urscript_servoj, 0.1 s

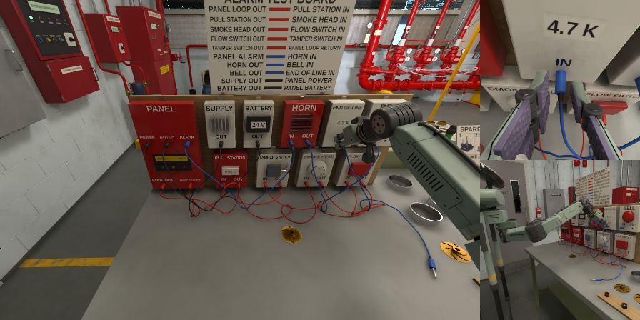R joints 66 96 -69 88 81 -60 7, 915 -179 264, 79 12 -61, 25 -96 14, 24. Torso joints 596. Base. Camera 244 22 567, 82 20 -53, 24 -97 0
servoj([1.1551, 1.6740, -1.2117, 1.5392, 1.4206, -1.0415, 0.1173])
rq_move(204)
set_torso([0.596])
set_base([0.000, 0.000, 0.0000])

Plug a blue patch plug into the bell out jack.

servoj([1.2386, 1.6383, -1.1482, 1.5580, 1.5907, -1.1095, -0.1191])
set_torso([0.597])
set_base([0.000, 0.000, -0.0001])
